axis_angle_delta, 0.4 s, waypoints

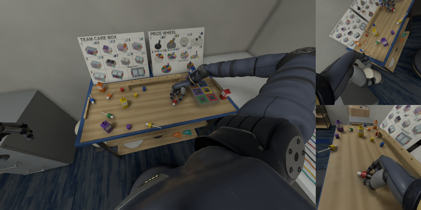R 412 -357 31, -28 38 -88, 80 59 0, 11, tips 16 28 124, 15 64 125, 6 45 63, -10 43 56, -22 41 51. L 430 280 194, 0 0 -100, -58 82 0, 50, tips 15 -14 124, 24 -79 125, 6 -80 125, -10 -40 66, -21 -39 60. Base. Head -32 53. Camera 113 -40 531, 51 -33 -79, -54 -84 0

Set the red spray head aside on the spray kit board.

right position: 0.0 0.0 0.1; rotation: -0.05 -0.12 -0.99 0.5; gripper: 1.8; thumb: 0.0 -0.5 0.0; index: 0.0 0.6 0.0; middle: 0.0 0.0 0.0; ring: 0.0 0.0 0.0; little: 0.0 0.0 0.0
left gripper: 5.0; thumb: 0.0 0.0 0.0; index: 0.0 0.0 0.0; middle: 0.0 0.0 0.0; ring: 0.0 0.0 0.0; little: 0.0 0.0 0.0
